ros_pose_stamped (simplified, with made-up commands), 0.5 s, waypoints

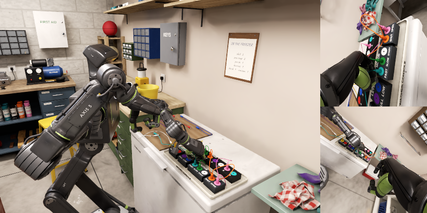R 291 -401 376, 0 0 -100, 87 50 0, 12, tips 18 28 106, 18 66 107, 6 44 74, -10 41 66, -22 39 59. L 522 -120 69, 10 34 -94, -97 25 -1, 0, tips 17 -35 105, 19 -53 106, 7 -44 69, -10 -41 62, -22 -40 56. Base. Camera 340 -1010 686, 0 94 -34, 100 0 0
right_pose: {position: {x: 0.2915, y: -0.4011, z: 0.3757}, orientation: {x: -0.501, y: -0.865, z: -0.001, w: 0.001}}
right_gripper: {position: 0.0116}
right_thumb: {thumb_x: 0.0175, thumb_y: 0.0282, thumb_z: 0.1060}
right_index: {index_x: 0.0177, index_y: 0.0657, index_z: 0.1074}
right_middle: {middle_x: 0.0062, middle_y: 0.0438, middle_z: 0.0739}
right_ring: {ring_x: -0.0100, ring_y: 0.0406, ring_z: 0.0663}
right_little: {little_x: -0.0216, little_y: 0.0391, little_z: 0.0593}
left_pose: {position: {x: 0.5219, y: -0.1200, z: 0.0691}, orientation: {x: -0.604, y: 0.776, z: 0.105, w: 0.146}}
left_gripper: {position: 0.0000}
left_thumb: {thumb_x: 0.0169, thumb_y: -0.0353, thumb_z: 0.1054}
left_index: {index_x: 0.0192, index_y: -0.0529, index_z: 0.1064}
left_middle: {middle_x: 0.0067, middle_y: -0.0441, middle_z: 0.0687}
left_ring: {ring_x: -0.0099, ring_y: -0.0405, ring_z: 0.0615}
left_little: {little_x: -0.0216, little_y: -0.0395, little_z: 0.0560}
base: {forward: 0.0000, left: 0.0000, turn_left: 0.000}

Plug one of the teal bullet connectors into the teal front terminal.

right_pose: {position: {x: 0.2914, y: -0.4017, z: 0.3756}, orientation: {x: -0.501, y: -0.865, z: 0.000, w: 0.000}}
right_gripper: {position: 0.0117}
right_index: {index_x: 0.0178, index_y: 0.0654, index_z: 0.1073}
right_middle: {middle_x: 0.0061, middle_y: 0.0439, middle_z: 0.0741}
right_ring: {ring_x: -0.0100, ring_y: 0.0406, ring_z: 0.0659}
right_little: {little_x: -0.0214, little_y: 0.0391, little_z: 0.0593}
left_pose: {position: {x: 0.5195, y: -0.1188, z: 0.0499}, orientation: {x: -0.603, y: 0.776, z: 0.111, w: 0.147}}
left_thumb: {thumb_x: 0.0181, thumb_y: -0.0406, thumb_z: 0.1039}
left_index: {index_x: 0.0202, index_y: -0.0466, index_z: 0.1045}
left_middle: {middle_x: 0.0066, middle_y: -0.0440, middle_z: 0.0683}
left_ring: {ring_x: -0.0099, ring_y: -0.0415, ring_z: 0.0597}
left_little: {little_x: -0.0209, little_y: -0.0405, little_z: 0.0540}
